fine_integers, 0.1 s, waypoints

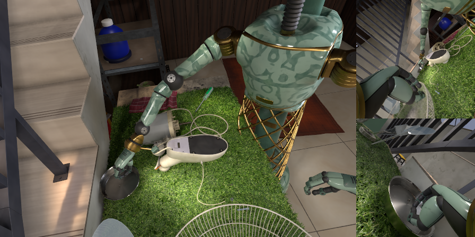R 568 -332 30, 32 -3 -95, 94 -9 32, 0, tips 15 31 90, 16 44 92, 5 37 55. L 332 226 164, 21 -41 -89, -31 84 -45, 9, tips 13 -29 105, 17 -50 105, 3 -50 105. Camera 730 144 740, -52 -48 -71, -60 79 -10
56780,-33179,2998,21295,19440,3162,0,1510,3068,9050,1578,4359,9227,543,3710,5452,33189,22607,16391,-5381,28820,-6764,905,1331,-2868,10452,1728,-5042,10506,323,-5023,10512

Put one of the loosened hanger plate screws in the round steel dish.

56774,-33197,2533,21294,19425,3159,17,1514,3465,8858,1677,3913,8931,537,3710,5490,33249,22642,15937,-5370,28851,-6646,995,1315,-2874,10454,1722,-5088,10526,329,-5000,10422
